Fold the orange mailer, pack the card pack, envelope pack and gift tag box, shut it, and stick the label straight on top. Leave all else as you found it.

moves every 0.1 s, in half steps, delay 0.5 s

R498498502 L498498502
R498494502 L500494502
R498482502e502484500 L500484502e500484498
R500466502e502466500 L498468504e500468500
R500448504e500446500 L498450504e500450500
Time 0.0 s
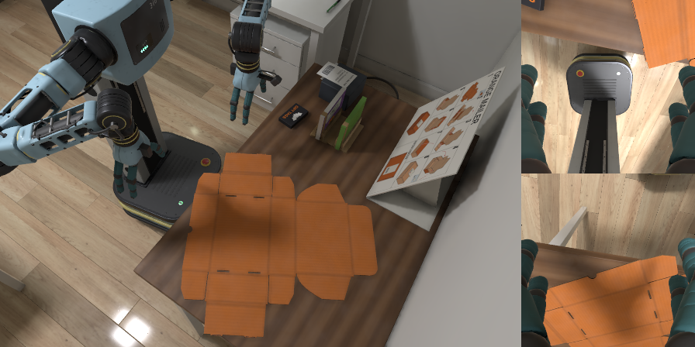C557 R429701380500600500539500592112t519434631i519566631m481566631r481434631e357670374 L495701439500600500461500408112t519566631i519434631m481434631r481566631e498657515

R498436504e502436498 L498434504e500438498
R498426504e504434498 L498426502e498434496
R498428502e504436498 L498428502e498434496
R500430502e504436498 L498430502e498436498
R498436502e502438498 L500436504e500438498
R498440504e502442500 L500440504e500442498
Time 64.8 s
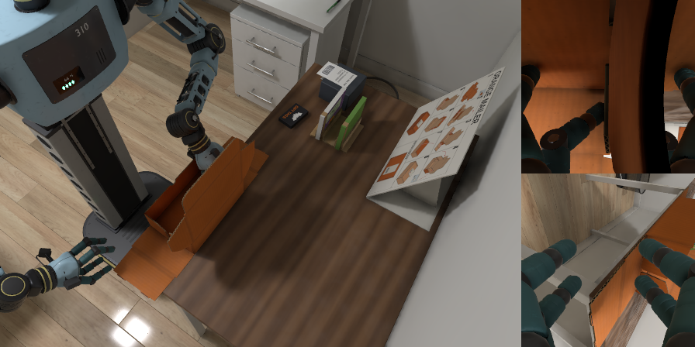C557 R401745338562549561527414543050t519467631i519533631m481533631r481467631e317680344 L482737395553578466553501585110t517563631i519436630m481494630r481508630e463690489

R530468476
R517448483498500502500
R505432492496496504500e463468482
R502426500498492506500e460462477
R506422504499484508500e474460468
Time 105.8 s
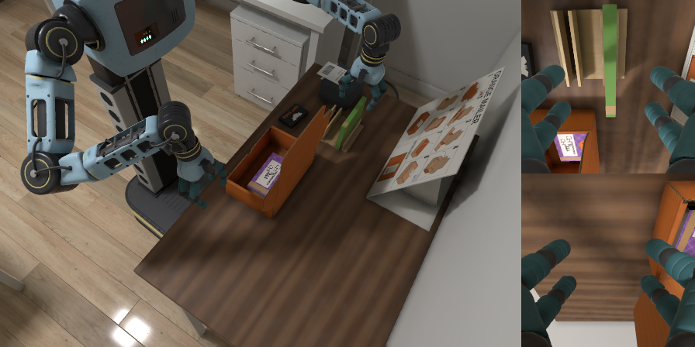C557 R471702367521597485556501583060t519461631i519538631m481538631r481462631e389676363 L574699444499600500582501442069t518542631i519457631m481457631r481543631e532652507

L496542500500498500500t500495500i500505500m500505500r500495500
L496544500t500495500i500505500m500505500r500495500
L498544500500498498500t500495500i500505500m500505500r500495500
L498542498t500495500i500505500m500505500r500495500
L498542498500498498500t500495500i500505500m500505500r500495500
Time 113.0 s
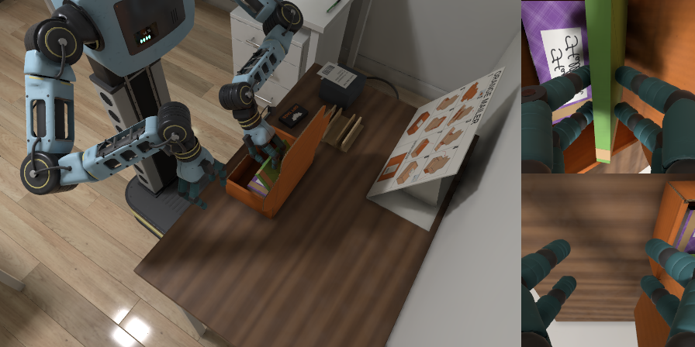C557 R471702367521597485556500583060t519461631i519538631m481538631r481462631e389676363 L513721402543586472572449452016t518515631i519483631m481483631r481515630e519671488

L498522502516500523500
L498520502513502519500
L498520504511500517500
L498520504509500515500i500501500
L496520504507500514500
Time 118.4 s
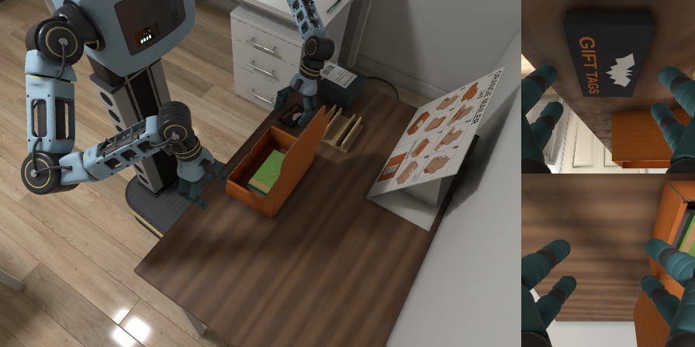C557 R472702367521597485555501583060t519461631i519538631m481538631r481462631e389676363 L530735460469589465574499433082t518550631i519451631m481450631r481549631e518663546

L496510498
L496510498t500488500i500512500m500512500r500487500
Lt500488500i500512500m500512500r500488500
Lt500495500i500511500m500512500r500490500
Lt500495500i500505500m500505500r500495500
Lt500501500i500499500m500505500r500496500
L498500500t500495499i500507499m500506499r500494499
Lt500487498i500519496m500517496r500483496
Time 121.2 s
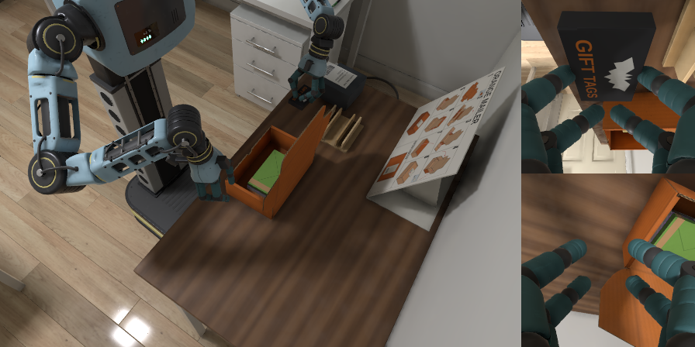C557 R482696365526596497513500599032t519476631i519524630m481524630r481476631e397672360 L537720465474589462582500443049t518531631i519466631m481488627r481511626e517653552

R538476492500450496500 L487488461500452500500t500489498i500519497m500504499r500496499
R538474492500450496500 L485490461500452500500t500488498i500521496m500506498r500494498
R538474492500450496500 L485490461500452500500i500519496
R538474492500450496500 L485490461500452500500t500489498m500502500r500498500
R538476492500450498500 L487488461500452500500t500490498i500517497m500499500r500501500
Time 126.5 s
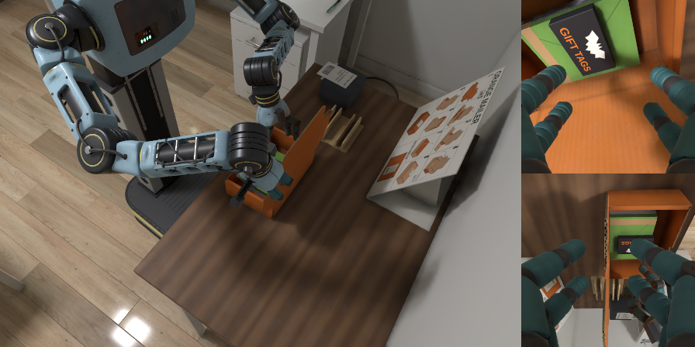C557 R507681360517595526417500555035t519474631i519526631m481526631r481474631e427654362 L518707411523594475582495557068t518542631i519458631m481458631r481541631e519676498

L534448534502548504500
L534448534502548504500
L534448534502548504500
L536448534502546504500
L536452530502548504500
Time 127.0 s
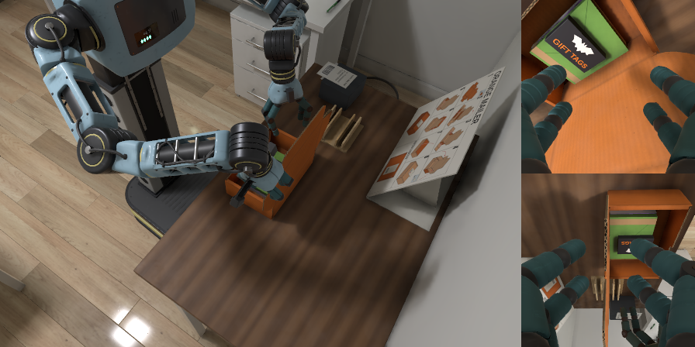C557 R507681360517595526417500555035t519474631i519526631m481526631r481474631e427654362 L523696418512595472596495527068t518542631i519458631m481458631r481542631e525669506

L544460523500546502500
L551470513500548502500
L562482502498546502500
L568492494498548502500
L571498487496548502500
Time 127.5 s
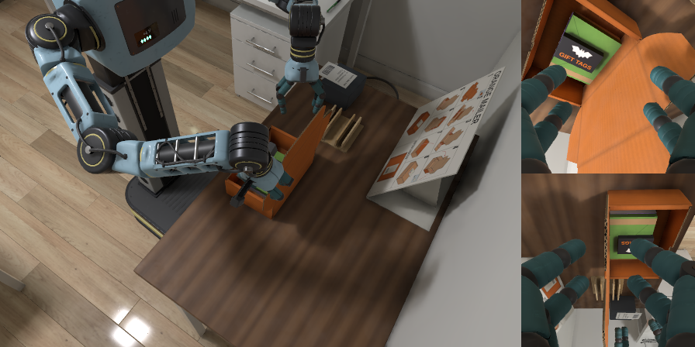C557 R507681360517595526417500555035t519474631i519526631m481526631r481474631e427654362 L531685425500596472600498493068t518542631i519458631m481458631r481542631e528663511

L567500488496544500500
L549500491496532500500
hold
L508500499
hold
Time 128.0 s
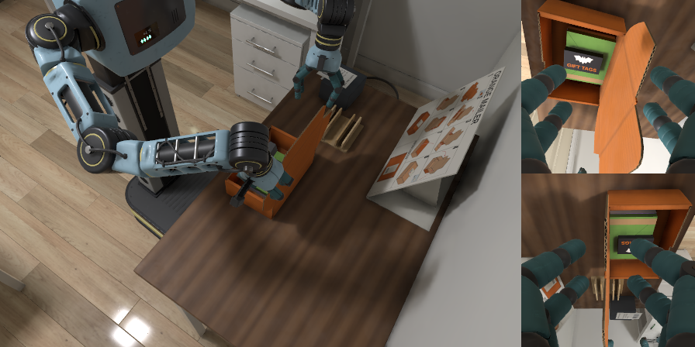C557 R507681360517595526417500555035t519474631i519526631m481526631r481474631e427654362 L542681426488596473592500461068t518542631i519458631m481458631r481542631e530658508

hold
hold
R503530510t500504500i500494500m500495500r500506500 L493530492t500495500i500505500m500505500r500495500
R507558516 L487558487
R509568519t500504500i500494500m500495500r500506500 L485568485t500495500i500505500m500505500r500495500
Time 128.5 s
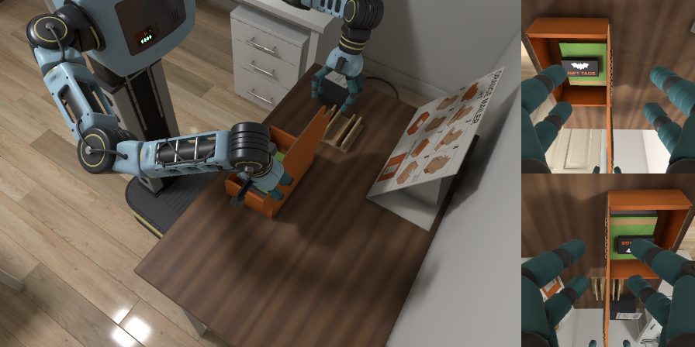C557 R507681360517595526417500555035t519474631i519526631m481526631r481474631e427654362 L550681425483595474584500445068t518542631i519458631m481458631r481542631e530656505

R509558515t500504500i500494500m500495500r500506500 L487558487t500495500i500505500m500505500r500495500
R505544512t500504500i500494500m500495500r500506500 L489544491t500495500i500505500m500505500r500495500
R503534510t500504500i500494500m500495500r500506500 L491534493t500495500i500505500m500505500r500495500
R501522508t500504500i500494500m500495500r500506500 L494522496t500495500i500505500m500505500r500495500
Rt500504500i500494500m500495500r500506500 Lt500495500i500505500m500505500r500495500
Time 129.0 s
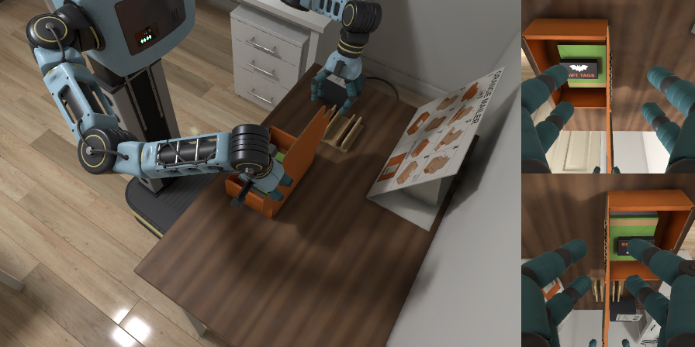C557 R508686361517595526417500555027t519478631i519521631m481522631r481479631e427657363 L549686423483595474584500445061t518538631i519461631m481462631r481538631e529659505

Rt500504500i500494500m500495500r500506500 Lt500495500i500505500m500505500r500495500
Rt500504500i500494500m500495500r500506500 Lt500495500i500505500m500505500r500495500
Rt500504500i500494500m500495500r500506500 L498498500t500495500i500505500m500505500r500495500
Rt500504500m500495500r500501499 Lt500495500i500505500m500506500r500495500
Rt500504500i500499499m500495500r500500499 Lt500494500i500505500m500506500r500495500
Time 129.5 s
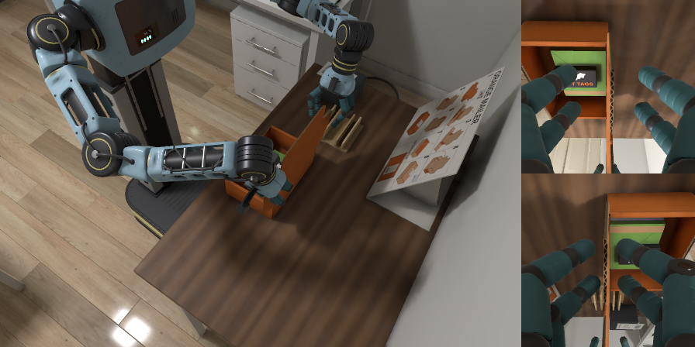C557 R510694363517595526417500555014t519483631i519513631m481515631r481487631e427660364 L548694421483595474584500445047t518531631i519468631m481468631r481532631e528661504

Rt500504500i500500499m500495500 Lt500495500i500505500m500506500r500495500
Rt500501499i500495498m500497498r500505498 Lt500494500i500505500m500506500r500495500
Rt500505497i500486494m500490495r500513495 Lt500494500i500505500m500506500r500495500
Rt500509495i500480490m500484491r500520490 Lt500494500i500505500m500506500r500495500
Rt500511494i500480489m500482490r500521489 Lt500494500i500505500m500506500r500495500
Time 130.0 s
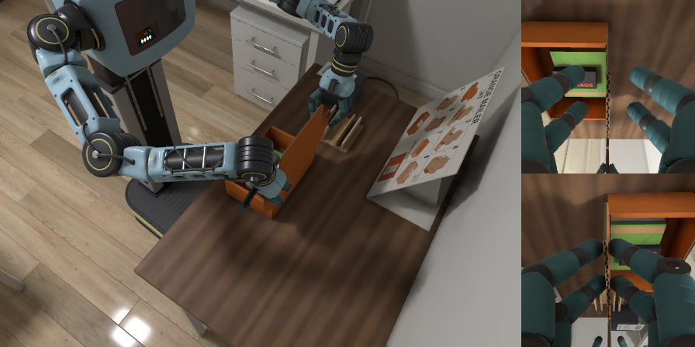C557 R510695363517595526417500555001t519489631i519507632m481509631r481491632e427660364 L548695421483595474584500445032t518524631i519475631m481476631r481525631e528661504

Rt500511495i500481490 Lt500494500i500505500m500506500r500495500
Lt500494500i500505500m500506500r500495500
Lt500494500i500505500m500506500r500495500
Lt500494500i500505500m500506500r500495500
Lt500498500i500505500m500506500r500495500
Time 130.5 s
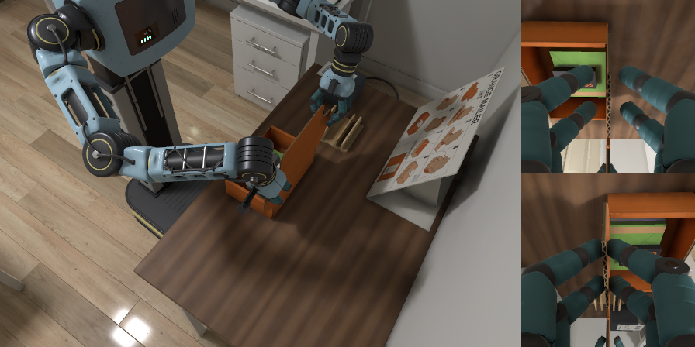C557 R510695363517595526417500555000t519491630i519505631m481506631r481492631e427660365 L548695421483595474584500445016t518515631i519482631m481484631r481518631e528661504

R496498500500502500500 L496498502500498498500i500505500m500501500r500495500
R494498504500514500500 L494498504500484498500t500501499i500505500r500495500
R490498507500530500500 L490500505500470500500t500497498i500502499m500504498r500499499
R487498511498542500500 L486500507500458500500t500492497i500508496m500512495r500492496
R487498511498546500500 L484500507500452500500t500487495i500514493m500519491r500486493
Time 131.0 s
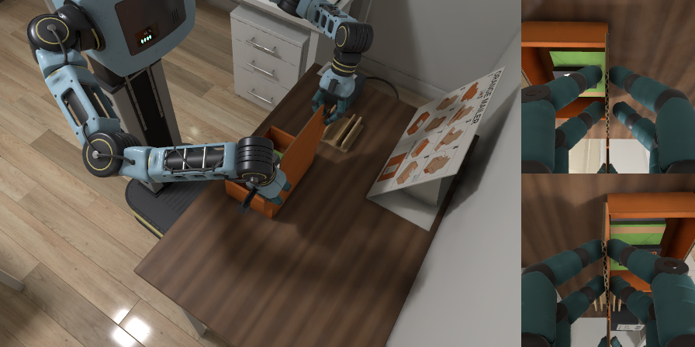C557 R510695363517595526417500555000t519491630i519505631m481506631r481493631e427660365 L548695421483595474584500445001t518506632i519489631m481491632r481511631e528661504

R487498513500548500500 L482498507500450500500t500485493i500518491m500522488r500482491
R489498513500548500500 L482498505500450500500i500517491r500483491
R489498515502550500500 L482498505500452502500
R489498515500550500500 L482498503500452500500m500521489
R491498517500550500500 L482498503500450500500
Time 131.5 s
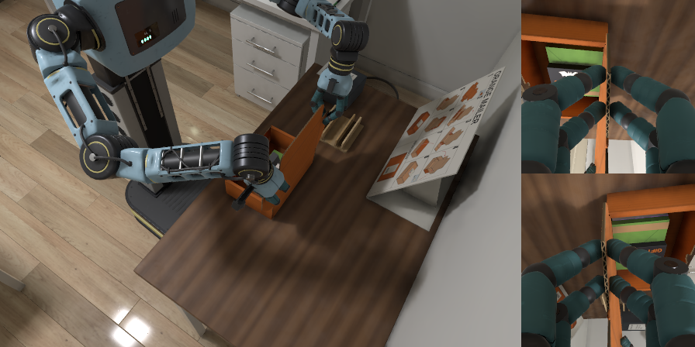C557 R509695364521595522427500568000t519491630i519504631m481506631r481493631e423663364 L547695422488595472591499459000t518507631i519492631m481492632r481507631e528663508

R493498516500548500500 L482498501500450500500
R493498516500548500500 L482498499500450500500
R495498516502548500500 L484498499500452502500
R495498516502550498500 L484500497500452502500
R497498516500550498500 L484500497498452500500
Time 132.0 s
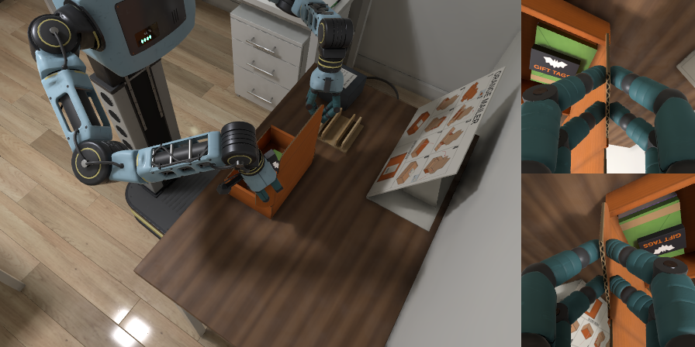C557 R507695366527595514454500589000t518490630i519504631m481507631r481493631e419667363 L544695422499595469600499492000t518506631i519493631m481493632r481506630e527665511

R497500518500550498500i500483491r500519490 L482500495498450498500
R495500520500548498500 L480500495498450498500
R495500520500548496500 L480500495496450496500
R495500522497548492500 L478502497494452494500
R492502525495548490500 L476502498491452493500
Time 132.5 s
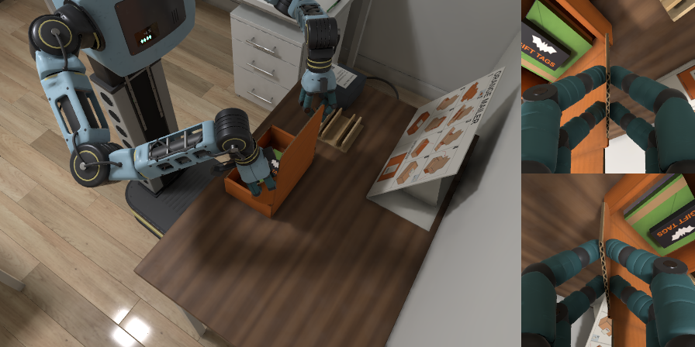C557 R506695369531595504486500599000t518490630i519504631m481507631r481493631e417670364 L541695422508595471596499526000t518506631i519493631m481493632r481506630e526667510

R490504527495546486500 L472504500489454491500
R488506527493544482500 L472506502487456489500
R486508529493542478500 L470508504485458485500
R482512529490540475500 L466512506481460481500
R478516530488536471500 L464516508478464477500
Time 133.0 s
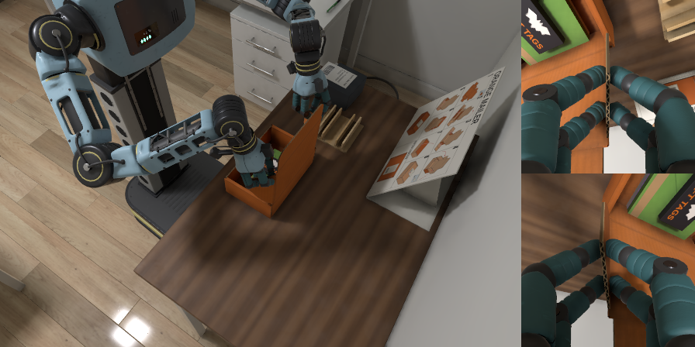C557 R505695372532594492520501598000t518490630i519504631m481507631r481493631e417673366 L538695422521594474582498558000t518506631i519493631m481493631r481507630e524670508

R474522530486530467500 L461520513474470474500
R472526530484524465500 L461524515474476470500
R468532528479514461500 L461530519472486466500
R466536526475506460500 L463534520474494464500
R466542524473498460500 L463540522473500460500
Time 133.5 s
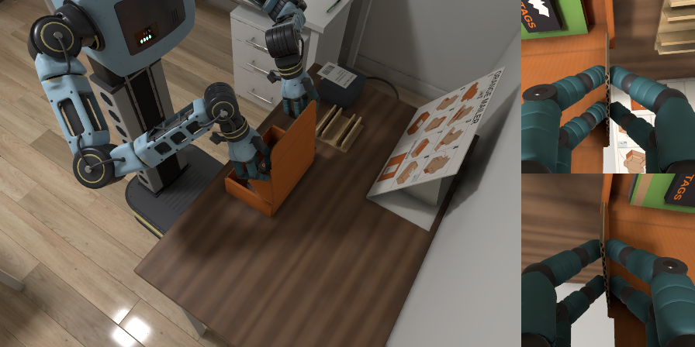C557 R503696377540589477549501587000t518490630i519504631m481507631r481493631e413679369 L533696422537589473560498580000t518506631i519493631m481493631r481507630e521675508

R467544522471496462500 L465542522475504458500
R467546520469494462500 L467544522475506458500
R469548518469494462500 L469546522477508457500
R473552516469494462500 L473548520477506457500
R475554514469494462500 L475550516477504457500
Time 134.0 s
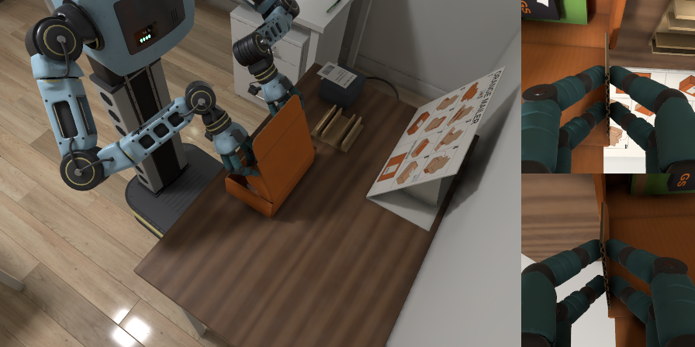C557 R497701382557572460560498580000t518491630i519504631m481507631r481493631e399685371 L526701425559572465549502587000t518506631i519492631m481493631r481507630e517680516

R477556514469496462500 L477552516477504457500
R479554513470496464500 L479550513477504459500
R483542511478496473500 L485536511482504469500
hold
R494512506
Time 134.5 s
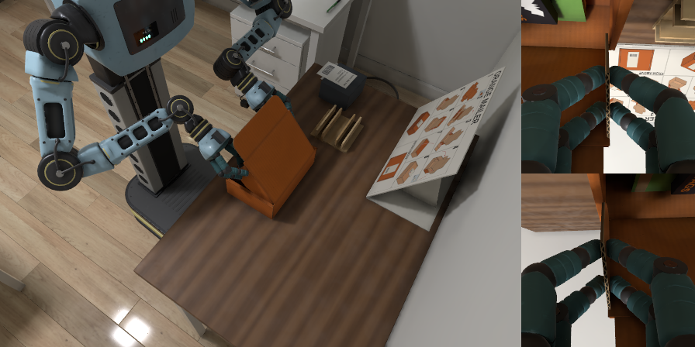C557 R492709385574545450557498582000t518491630i519504631m481507631r481493631e384687374 L521710429576545453552501585000t518506631i519492631m481493631r481507630e512684524

hold
L498498500
L498498500
R498498502500500500500
hold
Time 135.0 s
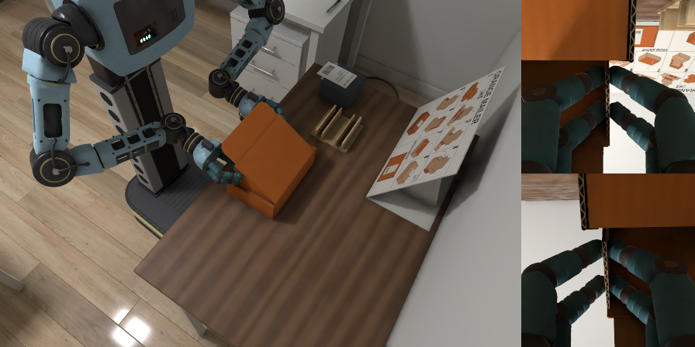C557 R489716386582521446555499583000t518491630i519505631m481506631r481493631e380689378 L518717431582521447554500584000t518506631i519492631m481493631r481507630e508687526

hold
hold
R498498502500500500500
hold
hold
hold
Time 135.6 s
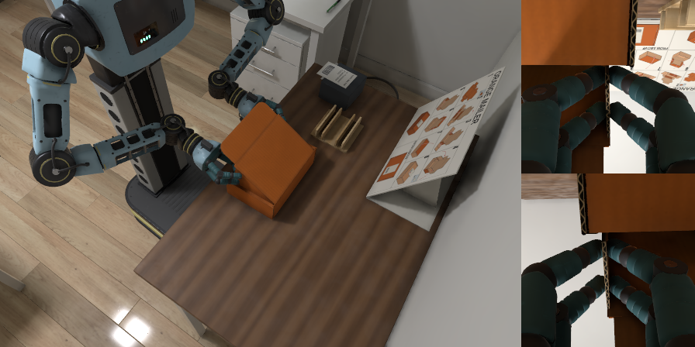C557 R489716387582521446555498583000t518491630i519505631m481506631r481493631e379689378 L518717431582521447554500584000t518506631i519492631m481494631r481507631e508687526

hold
Rt500506498i500491496m500491496r500510496 Lt500493497i500509496m500511495r500491496
Rt500499500i500499500m500501500r500501500 Lt500501500i500501500m500499500r500501500
Rt500498500i500502500m500502500r500498500 Lt500502500i500498500m500498500r500502500
Rt500496500i500504500m500504500r500496500 Lt500504500i500496500m500496500r500504500
R500500500t500494500i500511499m500508500r500492499 Lt500508500i500491500m500491500r500508500
Rt500493500r500492499 Lt500509499i500493500m500492499r500508500
Rt500497500r500495499 Lr500504500
Rt500500501i500503500 Lt500502500m500498500
R490500507498500500500 L490498507t500499500
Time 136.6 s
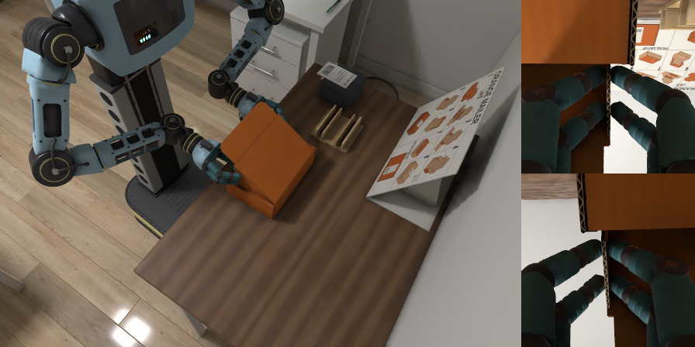C557 R489716387582521446555498583002t518488630i519507632m481509631r481490632e379689378 L518717431582521447554500584002t518509632i519491631m481491632r481510631e508687526

R477498516496500502500r500501500 L479494515
R465496522 L468492524
R458494525 L462488529
R453492515 L468488538
R446492500 L479490549
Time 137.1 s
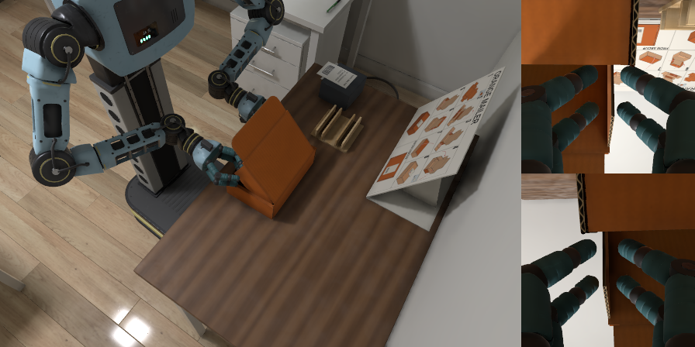C557 R489716387582521446555498583016t518484631i519516631m481516631r481483631e379689378 L518717431582521447554500584017t518517631i519484631m481484631r481516631e508687526

R440492478 L498492564
R439494458 L515494573
R449494457 L520496565
R466496470 L515498543
hold
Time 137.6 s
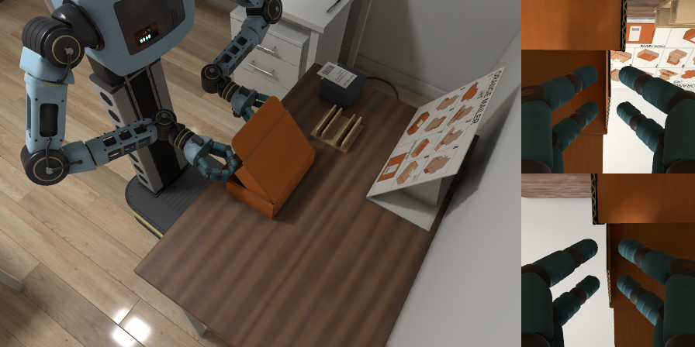C557 R480715390582521446555500583016t518484631i519516631m481516631r481484631e374687378 L512715437582521447555500584016t518516631i519484631m481484632r481516631e506687530

hold
hold
hold
R513486483497490510500t500494499i500505500m500506500r500494500 L506506502503500514500t500506500i500494500m500494499r500506500
R526472464493480522500t500482499i500517500m500518500r500482500 L514512501506502530500t500518500i500482500m500482499r500518500
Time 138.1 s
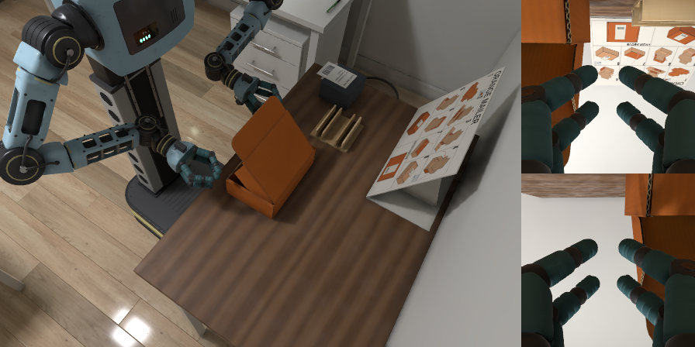C557 R472714383582521446555500584016t518484631i519516631m481516631r481484631e366679373 L514714448582521447555500584016t518516631i519484631m481484632r481516631e508681539

R537460449490472533500t500479500i500521500m500521500r500478500 L520518501509502542500t500518500i500482500m500482500r500519500
R540456445490470535500r500483500 L520520499509504546500m500486500e527460516
R541454447490468537500 L520522499507504548500
R541452447490468537500 L520522499507504548500i500497500
R541452447490468537500 L520520501507504548500
R541452449490468535500 L520520501509502548500
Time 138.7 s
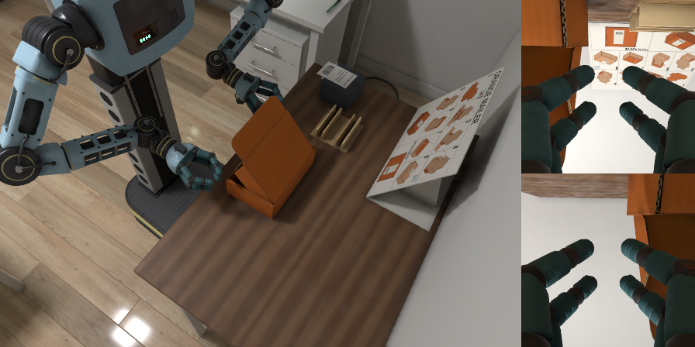C557 R474712380583526450550505586036t518473631i519525631m481525631r481475631e366674368 L516716448580529447555503584036t518527631i519474631m481475631r481525631e509678541

R544452461492468535500 L522516499509502548500
R544452475492468535500 L522510497507502548500
R548452491492468537500 L522504497507500548500
R548454501490468537500 L522498497505498548500
R549454507490468537500e575474475 L522496495505498548500
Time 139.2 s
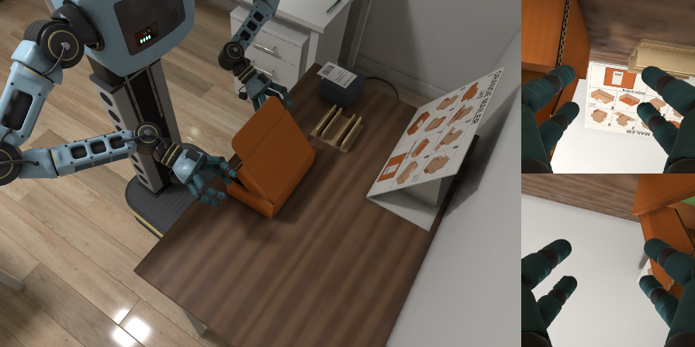C557 R483704369583544466527522594059t518462631i519538631m481537631r481462631e368661359 L520721448564556447553517583054t518535631i519465631m481465631r481535631e514670544

R549456509490468537500e583476479 L520494495505498548500
R549456511490468537500 L517496491499498546500
R549456515490468537500 L513498489493500543500
R548456531490468537500 L507502488483500539500
R547456549490468537500 L503504486472500536500
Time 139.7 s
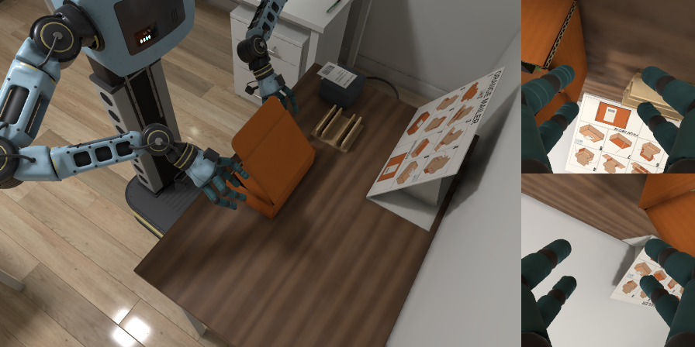C557 R492695365576562480500531595059t518462631i519538631m481538631r481462631e379655354 L524724447542576451546529584054t518535631i519465631m481465631r481535631e518662546

R549458573490468537500 L501506486468498534500
R548458591490468537500 L499510484464498534500
R549460603490468537500 L495512482464500532500
R549462605490468537500 L493512480464500532500
R549466607490468537500 L486512477464502532500
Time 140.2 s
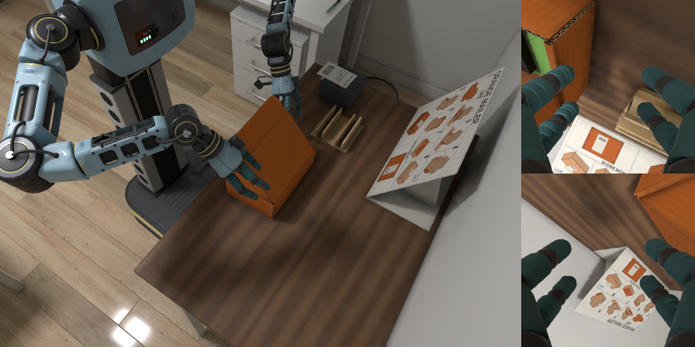C557 R502687368561579490471534589059t518462631i519538631m481538631r481462631e398651351 L526724444518583448535544583054t518535631i519465631m481465631r481536631e519657547

R547472609490468535500 L482514473464504532500
R545484611490468535500 L480516471464504530500
R544498613488468535500 L482518471466502528500
R542508614488470535500 L487516479475500520500e483546489
R535516610490470533500 L491516487485500511500e486536493
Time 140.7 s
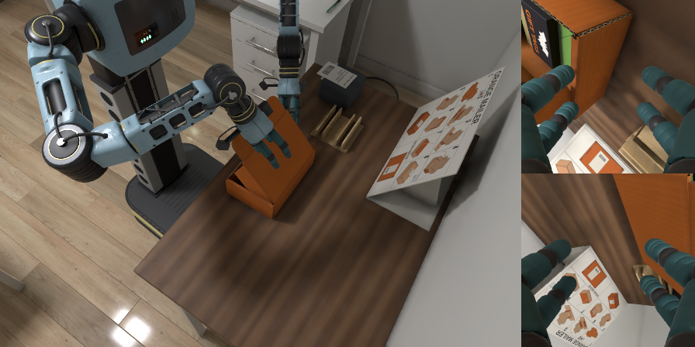C557 R512679386540592496443528578059t518462631i519538631m481538631r481462631e425644358 L526726440500571429521569569054t518535631i519465631m481465631r481536631e518657549

R514522587493478522500 L494514494e493522492
R490528559 L494516496e496516494
R470532534498496502500
R461532523 L496506496
R461532521500500498500
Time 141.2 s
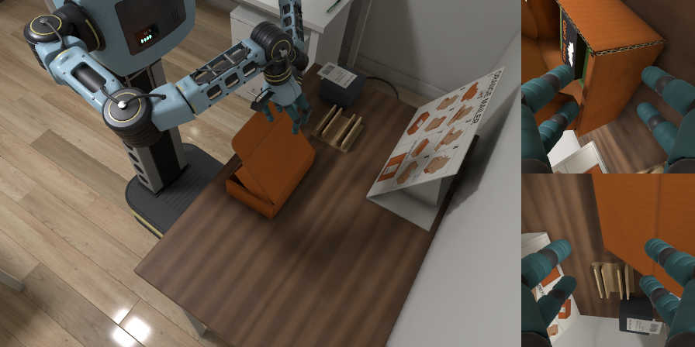C557 R521678409516599495422515561059t518462631i519538631m481538631r481462631e448638378 L523729435486552416507585552054t518535631i519465631m481465631r481536631e516664547

R463534522500500498500 Lm500503500
R467534520 Lm500504500
R471536518m500501500
R475536514500500500500 Lm500505500
R479536511 Lm500506500
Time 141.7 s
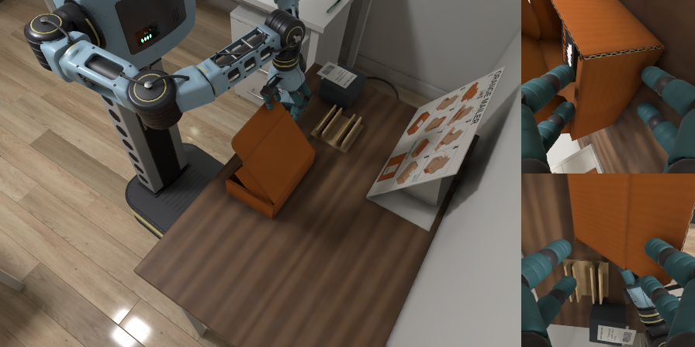C557 R519684420509599494417511554059t518462631i519538631m481538631r481462631e450641381 L522731434486550415506586550054t518535631i519465631m481462631r481536631e516666546

R482540507498500498500m500502500
R488542505498500496500i500502500 Li500495500m500507500
R496542500498500494500e496514498 Li500494500m500508500
R500544498496500494500e498510500 Li500491500m500509500
R508540493496500494500
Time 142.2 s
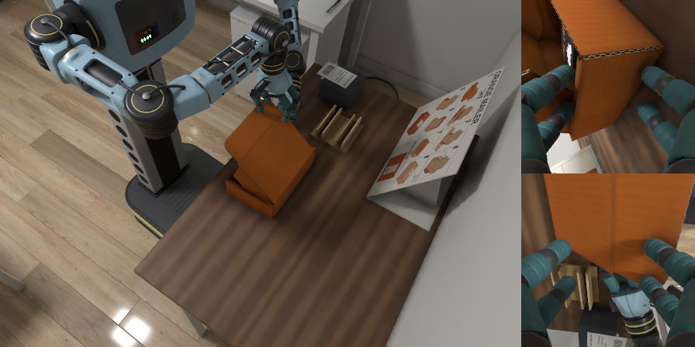C557 R513691423510599493417512554059t518462631i519537631m481537631r481462631e448645379 L522731434486550415506586550051t518535631i519468631m481461631r481536631e516666546

R511538489496500494500 Li500492501m500509500
R517534485496500494500 Lm500510500
R521532483495500492500
R523530480m500501501 Lm500511500
R523526482498500494500
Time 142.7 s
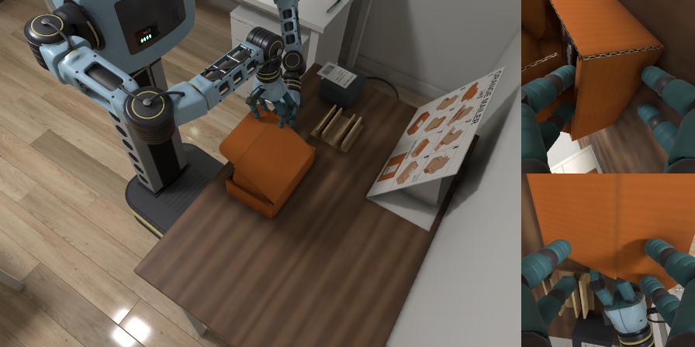C557 R512699424512599492417515554060t518462631i519538631m481538631r481462631e447648379 L522731434486550415507586550052t518535631i519467630m481462631r481536631e516666546

R517518487 Lm500512500
R509510491498500496500i500499500
hold
Rm500496500 Lm500512499
Ri500494500m500495500 Lm500513499
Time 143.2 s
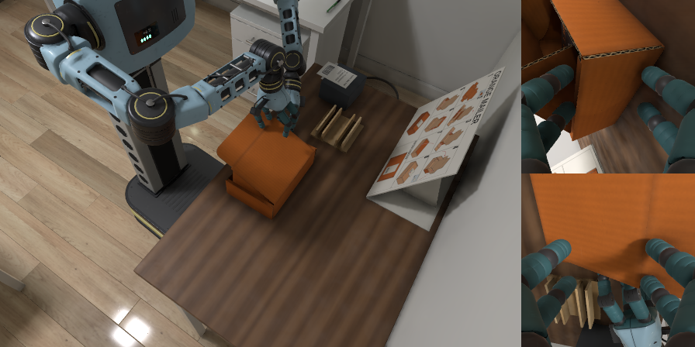C557 R516706421516598489418519554060t518462631i519539631m481538631r481462631e447650380 L522731434486550415507586550055t518535631i519464631m481462631r481536631e516666546

Ri500498500m500493500
Rm500492500 L498500498500500500500
Rm500491500 Li500494500m500514498
Rm500490500
Rm500489500 L498502500
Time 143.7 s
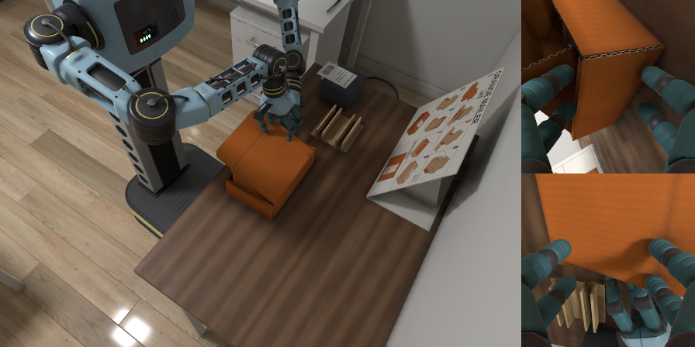C557 R518707420517598489418520554061t518462631i519539631m481543631r481462631e448650380 L522731434486550415507586550054t518535631i519465631m481463632r481536631e516666546

Rm500488500 L498502500
hold
R500492498m500487499 Lt500512500i500481499m500499500r500512500
R500472498m500486499 Lt500524500i500466496m500484502r500524500
R500454496m500486499 L503498508502500502500t500525501i500459494m500476502r500528500
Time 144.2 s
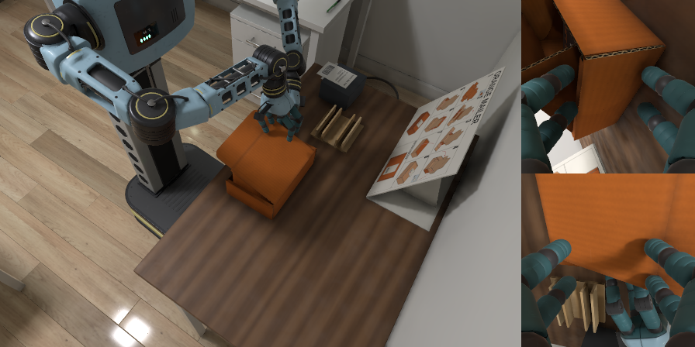C557 R518707420517598489418520554059t518462631i519538631m481543631r481462631e448650380 L522730434486550414507587549054t518535631i519465631m481464631r481536631e516666546

R498442496 L507488520i500461490m500472499
R491438493500500502500i500503500m500500501 L514482531t501520498i500471490m500482498r500521498
R487438489502500504500i500506501m500507501 L521476539500500500500t501522495i500482491r500523495
R481438481505500508500i500507501m500508501 L520466535492498503500t500521493i500490494r500522493
R476438472507500508500i500507501m500506500 L515454521484494503500t500517493i500498498r500519492
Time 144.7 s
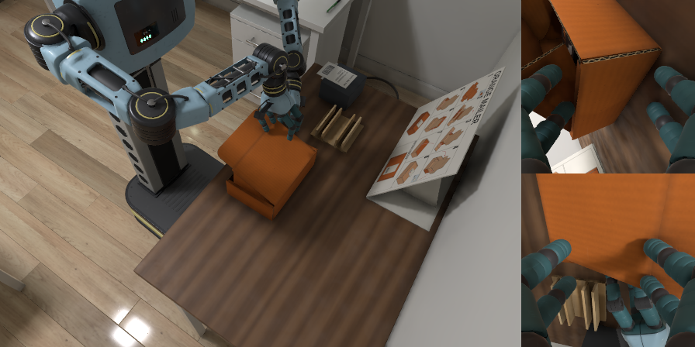C557 R518704420517598489418521554057t518462631i519535631m481533630r481462631e448649380 L523730434486550414507587549089t518548633i519443631m481452633r481547633e516666547

R472440464507500510500i500502500 L506438506472492504500t500511494i500512506
R469440460507500512500i500499500m500502500 L502424494464490502500t500499500i500516508r500500499
R472450466507500510500 L497418488458488503500t500492503i500515507r500493503e446542528
R481468479 L499416486456488505500t500491504r500491504e431560523
L501430492462488504500r500493503e433560516
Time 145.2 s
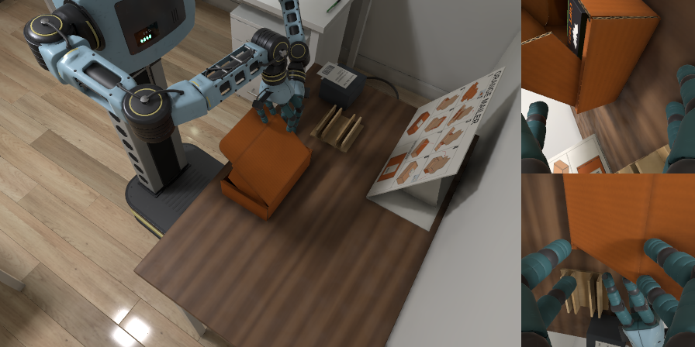C557 R516692417514598490418517554061t518462631i519539631m481536631r481462631e446644377 L526724440486547413505588547112t519572629i519417623m481435632r481570630e514662552

R496494498 L502454498e452544507
Le474524504
hold
hold
hold
